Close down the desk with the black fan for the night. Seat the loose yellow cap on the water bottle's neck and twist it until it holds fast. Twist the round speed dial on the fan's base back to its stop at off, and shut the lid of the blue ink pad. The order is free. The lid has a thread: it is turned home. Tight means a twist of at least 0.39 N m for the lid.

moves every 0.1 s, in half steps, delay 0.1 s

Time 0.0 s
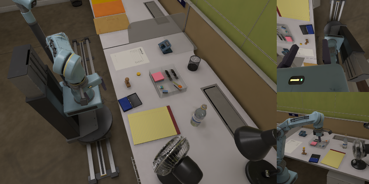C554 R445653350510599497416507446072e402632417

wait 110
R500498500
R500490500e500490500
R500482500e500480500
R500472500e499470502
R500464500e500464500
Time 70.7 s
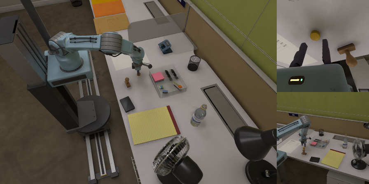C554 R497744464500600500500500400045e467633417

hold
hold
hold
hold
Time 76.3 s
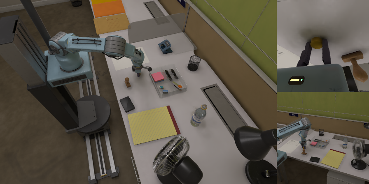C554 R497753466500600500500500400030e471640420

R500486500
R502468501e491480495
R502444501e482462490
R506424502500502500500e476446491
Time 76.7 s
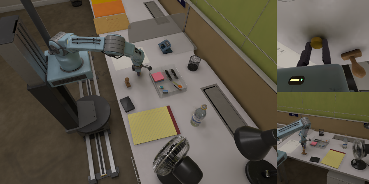C554 R497750466500600500500500400030e470637419

R516414508502508501500
R530418514500516503500
R546426523499524502500
R561432530500532500500
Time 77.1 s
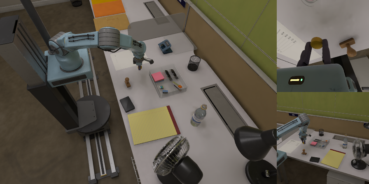C554 R501733468500600500494500400030e465626419

R569438533500536500500e509490530
R571438533500536500500
R571440533500536500500
R573438537500536500500
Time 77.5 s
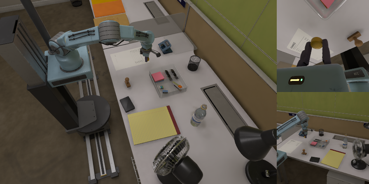C554 R515719475500600500469500405030e467622426

R573440534500538500500
R571440533500538500500
R573440534500536500500
R570442534500536500500e522516562
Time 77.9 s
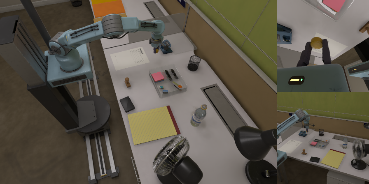C554 R531705482500600500443500418030e470621438

R569444533500536500500e522524565
R564448529500534500500
R547462521500524500500
R531474513500514500500
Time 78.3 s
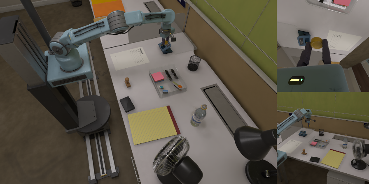C554 R546693490500600500423500436030e475626452

R513488506500506500500
R505498504
hold
R501500498
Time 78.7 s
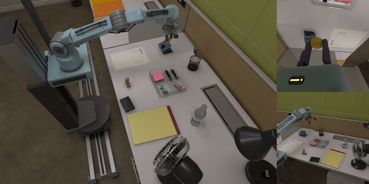C554 R550689492500600500419500441030e476628458

hold
hold
B500498500
B500492498
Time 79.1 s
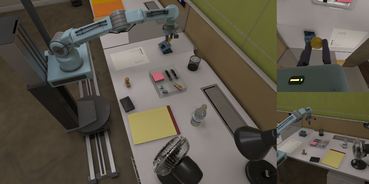C554 R550689492500600500419500441030e476628458

B500484497
B501474495
B501465493
B500457491
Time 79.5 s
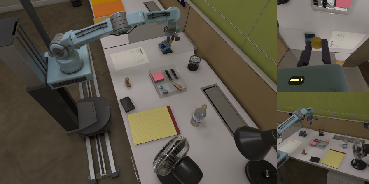C554 R552689484500600500419500442030e478628451

B501451490
B502444489
B502440488
B503436487
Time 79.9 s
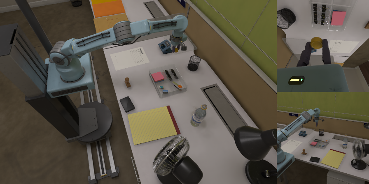C554 R559689459500600500417500444030e484628428

B504434487
B504432486
B505433486
B506434487
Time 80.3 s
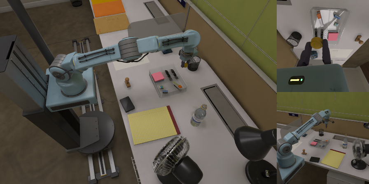C554 R568689424500600500415500447030e492628396

B506436487
B506441488
B507445489
B507451490
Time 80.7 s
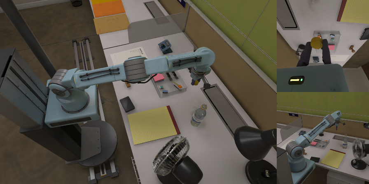C554 R577689390500600501413500451030e500628365

B505459491
B504466493
B504476495
B502487497
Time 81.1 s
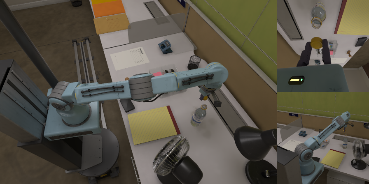C554 R583689366500600501412500453030e505628344

hold
hold
hold
hold
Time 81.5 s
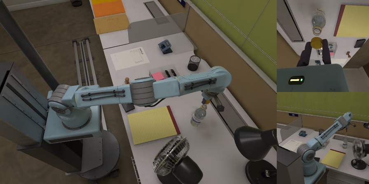C554 R584689363500600500411500453030e506628340

hold
hold
hold
hold
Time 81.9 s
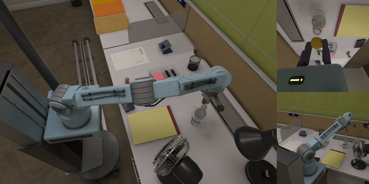C554 R584689363500600500411500454030e506628340

hold
hold
hold
hold
